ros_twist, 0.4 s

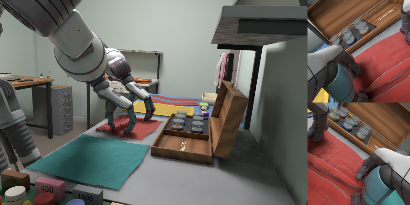R 490 -26 800, -1 0 -100, 99 -14 -1, 36, tips 21 29 153, 30 86 154, 5 86 154. L 546 159 800, 0 0 -100, -97 24 0, 54, tips 21 -21 153, 30 -95 154, 6 -95 154. Camera 648 -844 1096, -3 98 -22, 100 5 6

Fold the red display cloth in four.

right_twist: {linear: {x: 0.000, y: 0.000, z: -0.001}, angular: {x: 0.01, y: 0.02, z: 0.00}}
right_gripper: {position: 0.022}
right_thumb: {thumb_x: 0.000, thumb_y: 0.013, thumb_z: 0.000}
right_index: {index_x: 0.000, index_y: -0.008, index_z: 0.000}
right_middle: {middle_x: 0.000, middle_y: -0.018, middle_z: 0.000}
left_twist: {linear: {x: -0.001, y: 0.000, z: -0.001}, angular: {x: -0.01, y: 0.02, z: 0.00}}
left_gripper: {position: 0.040}
left_thumb: {thumb_x: -0.001, thumb_y: -0.014, thumb_z: 0.000}
left_index: {index_x: 0.000, index_y: 0.014, index_z: 0.000}
left_middle: {middle_x: 0.000, middle_y: 0.015, middle_z: 0.000}
